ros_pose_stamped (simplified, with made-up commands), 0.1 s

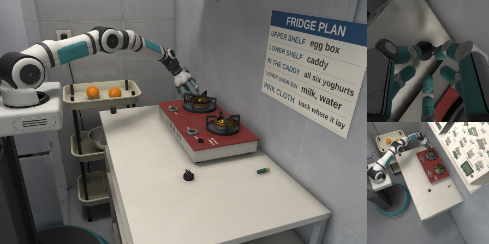R 818 333 63, 52 -22 -82, -13 -98 17, 39, tips 0 -28 147, 26 -8 146, 16 22 146, -16 22 147, -26 -8 146. Base. Camera 236 -1107 626, 31 85 -42, 94 -34 2
pose: {position: {x: 0.8175, y: 0.3329, z: 0.0629}, orientation: {x: 0.954, y: -0.040, z: 0.278, w: 0.103}}
gripper: {position: 0.0388}
thumb: {thumb_x: 0.0000, thumb_y: -0.0281, thumb_z: 0.1466}
index: {index_x: 0.0256, index_y: -0.0085, index_z: 0.1463}
middle: {middle_x: 0.0159, middle_y: 0.0220, middle_z: 0.1464}
ring: {ring_x: -0.0157, ring_y: 0.0218, ring_z: 0.1468}
little: {little_x: -0.0258, little_y: -0.0085, little_z: 0.1465}
base: {forward: 0.0000, left: 0.0000, turn_left: 0.000}

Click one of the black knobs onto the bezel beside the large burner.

pose: {position: {x: 0.8261, y: 0.3292, z: 0.0479}, orientation: {x: 0.954, y: -0.040, z: 0.279, w: 0.102}}
gripper: {position: 0.0395}
thumb: {thumb_x: 0.0000, thumb_y: -0.0281, thumb_z: 0.1467}
index: {index_x: 0.0262, index_y: -0.0088, index_z: 0.1465}
middle: {middle_x: 0.0161, middle_y: 0.0226, middle_z: 0.1467}
ring: {ring_x: -0.0162, ring_y: 0.0221, ring_z: 0.1471}
little: {little_x: -0.0265, little_y: -0.0088, little_z: 0.1468}
